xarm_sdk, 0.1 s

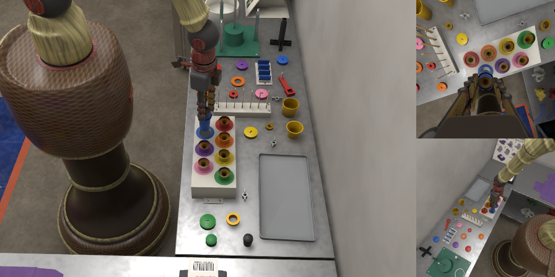R 448 -127 173, 0 0 -100, -31 -95 0, 36. Camera 474 -974 1093, -1 62 -78, 100 1 0
arm.set_servo_cartesian([448.5, -126.6, 172.6, -179.9, 0.2, -17.8])
arm.set_gripper_position(233)

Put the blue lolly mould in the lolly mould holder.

arm.set_servo_cartesian([448.3, -126.9, 164.7, -179.9, 0.2, -17.8])
arm.set_gripper_position(204)
